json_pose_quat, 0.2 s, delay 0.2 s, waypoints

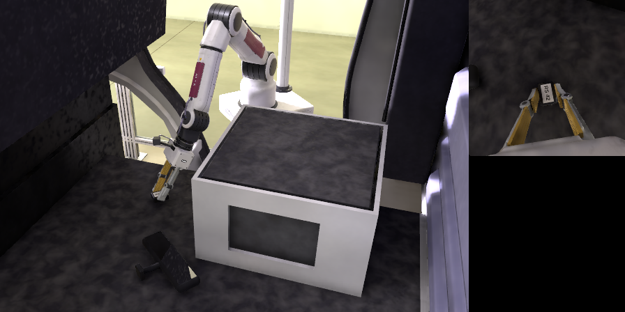R 322 -545 29, -1 -50 -87, -100 3 -1, 39. Camera 1581 -912 994, -75 39 -54, 46 89 0
{"arm": {"position": [0.322, -0.545, 0.029], "rotation": [0.183, 0.674, -0.693, 0.182], "gripper": 0.039}}

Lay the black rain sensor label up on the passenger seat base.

{"arm": {"position": [0.324, -0.542, 0.082], "rotation": [0.184, 0.675, -0.692, 0.178], "gripper": 0.001}}
